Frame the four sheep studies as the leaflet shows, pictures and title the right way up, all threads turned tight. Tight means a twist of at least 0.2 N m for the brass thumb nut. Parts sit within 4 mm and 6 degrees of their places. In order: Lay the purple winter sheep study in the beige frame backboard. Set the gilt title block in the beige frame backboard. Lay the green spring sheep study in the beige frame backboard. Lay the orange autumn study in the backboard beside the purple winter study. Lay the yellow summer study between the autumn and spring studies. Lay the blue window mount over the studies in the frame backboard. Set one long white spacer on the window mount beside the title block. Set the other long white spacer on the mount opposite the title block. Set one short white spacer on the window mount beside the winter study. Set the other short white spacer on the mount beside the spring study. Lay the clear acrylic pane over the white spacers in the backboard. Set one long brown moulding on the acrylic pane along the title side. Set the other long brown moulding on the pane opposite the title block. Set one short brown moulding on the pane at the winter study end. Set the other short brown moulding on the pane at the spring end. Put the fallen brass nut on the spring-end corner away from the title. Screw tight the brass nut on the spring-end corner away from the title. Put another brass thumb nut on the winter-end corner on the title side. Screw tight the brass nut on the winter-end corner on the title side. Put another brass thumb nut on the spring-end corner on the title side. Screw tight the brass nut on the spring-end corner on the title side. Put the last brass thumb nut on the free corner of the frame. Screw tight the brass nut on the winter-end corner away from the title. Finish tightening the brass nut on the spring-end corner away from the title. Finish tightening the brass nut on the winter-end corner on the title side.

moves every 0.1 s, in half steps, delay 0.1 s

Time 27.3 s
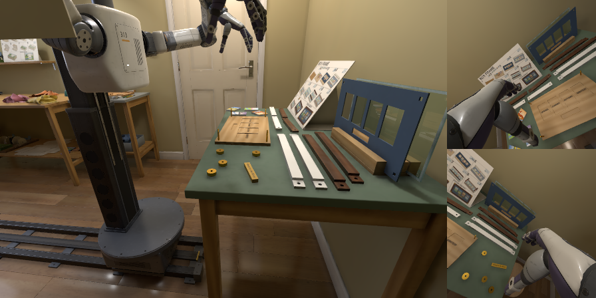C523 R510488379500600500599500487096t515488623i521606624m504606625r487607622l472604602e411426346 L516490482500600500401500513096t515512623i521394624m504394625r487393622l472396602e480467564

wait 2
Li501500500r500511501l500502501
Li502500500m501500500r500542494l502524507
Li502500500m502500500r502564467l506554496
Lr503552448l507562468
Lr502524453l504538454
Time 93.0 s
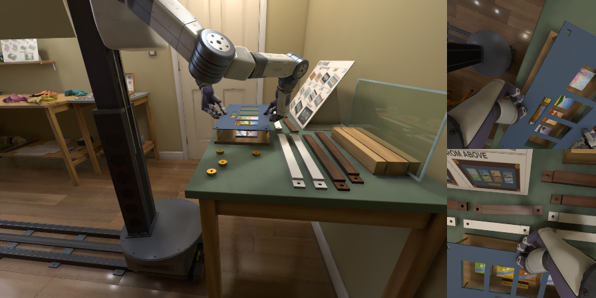C523 R547553456439552560546585473000t514543623i524556625m506554626r490543556l478542551e496499386 L502553464569547445539412473000t515457624i523445625m507445626r490457556l478458551e490488558

L500500500498498501500
L500500500
hold
hold
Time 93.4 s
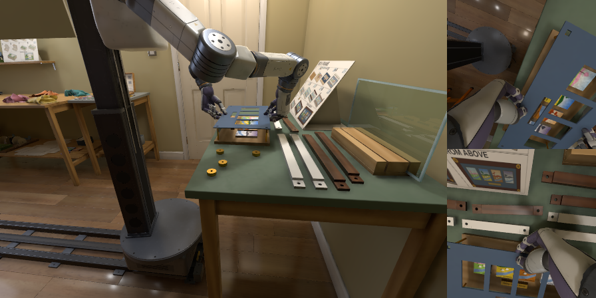C523 R547553456439553559546584472000t515543624i524556625m506554626r490543556l478542551e497498387 L502553464569546444539411476000t515457624i523445625m507445626r490457556l478458551e489489559

R500502500497500499500 L500502500
R499504498 L502504499498500501500t507462477m497527481
R500506500 L502506499
R500508500 L501508502
R498510501 L501510502
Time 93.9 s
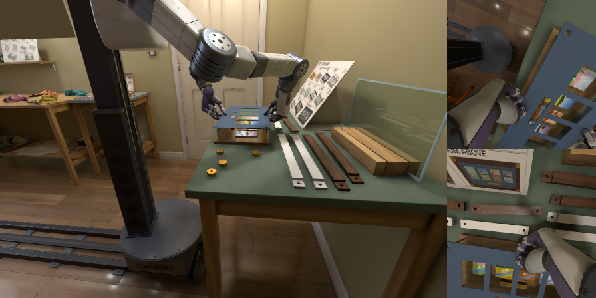C523 R548554455439553558546584471000t515543624i524556625m506554626r490543556l478542551e497498387 L502554464569545444539411477000t515457624i523445625m507445626r490457556l478458551e489489559

R498510501t504536480m498474481 L500510500
R500512500 L500510500
R500512500 L500510500
L500508500
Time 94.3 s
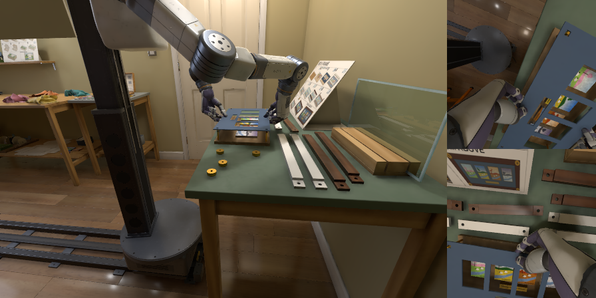C523 R547556456439553558546584472000t515543624i524556625m506554626r490543556l478542551e497499388 L502556464569545444539411476000t515457624i523445625m506445625r490457556l478458551e488490559

R498504501 L500504500
hold
hold
hold
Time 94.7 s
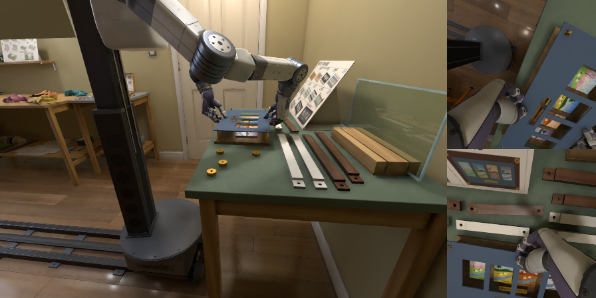C523 R547557456439553558546584472000t515543624i524556625m506554626r490543556l478542551e496499388 L502557464569545444539411477000t515457624i523445625m506445625r490457556l478458551e488490559

R500506500 L500508500
R500514500501500497500 L500516500502500499500
R498518501 L500518500
R498514501501500497500 L500514500502500499500
R500508500 L500508500
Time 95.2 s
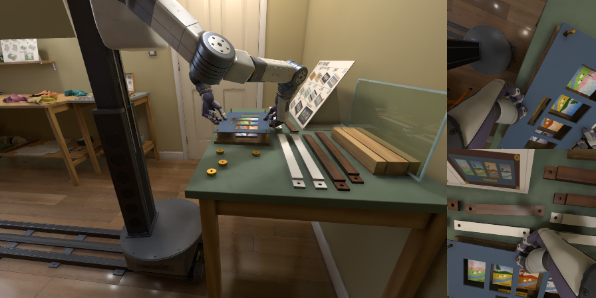C523 R547560456439553559546584472000t516543624i524556626m506553626r490543556l478542551e496500389 L502560464569545444539411476000t515457624i523445625m506445625r490457556l478458551e487492558

R500504500 L500504500
hold
hold
L502496499506500508500t504470485i497516493m498521486
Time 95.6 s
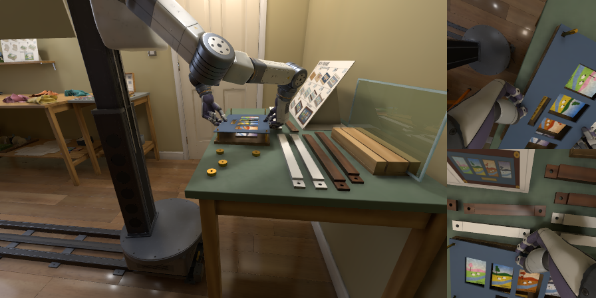C523 R547561456439553559546584472000t516543624i524556626m506553626r490543556l478542551e496500389 L502561464570545444538411476000t516457624i523445625m506446625r490457556l478458551e487492558

L501492497512500514500t501489496i499505498m499508496
L503492496514500518500t500501500i500499500m500499500
Rt502535480i494477488m498474481 L503494496514500518500t500503500i499497500m500497500
L503496496514500518500t500505499i500496499m500496499
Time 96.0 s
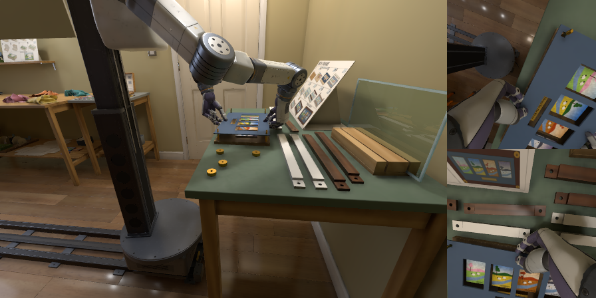C523 R547561456439553559546584473000t516543624i524556626m506553626r490543556l478542551e496500389 L502560464565555448546417470002t516459624i524442626m506443626r490457556l478458551e490490555

L502498495515502519500t500513500i500491499m500491499r500502504l500502503
Ri493478490 L497502495517502525500t499513500i500491500m500491499r500501504l500501503
L491504496521502527500t499508501i499491500m500493499r500502507l501502505
L490504498515500519500t500502500m500497499l500501502
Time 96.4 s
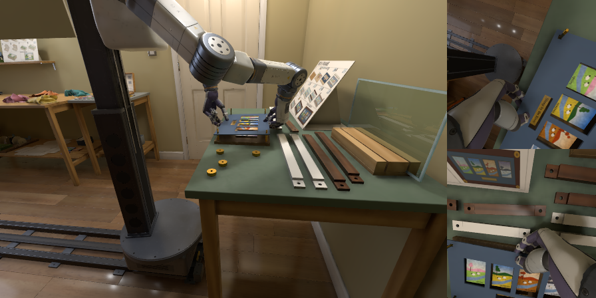C523 R547561456439553559546584472000t516543624i526556626m506553626r490543556l478542551e496500389 L502561463554570454558429460023t515471624i524433625m506434625r490459559l478459553e496486549

L487508500t500499500m500502500r500500504l501502503
L486510503m500503501r500500502l501501503
L487512505m500503501r500500502
Li501504501
